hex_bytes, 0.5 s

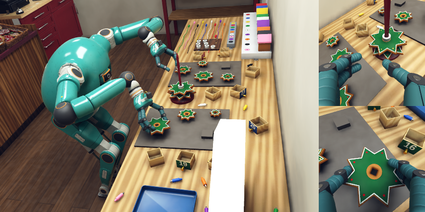R -121 804 1060, 47 72 -50, -67 -8 -74, 76, tips 0 -47 146, 12 39 147, -12 53 146. L -37 735 1456, 54 64 -55, -81 23 -54, 40, tips 0 29 146, 12 -28 147, -12 -28 146. Base. Camera 866, -8 56 83, 99 14 0

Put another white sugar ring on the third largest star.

8507DE79C8398077C377E80076080C8008738008008738087C57BB7EA8457EA7C2AEA800800800800800800800800800800800800
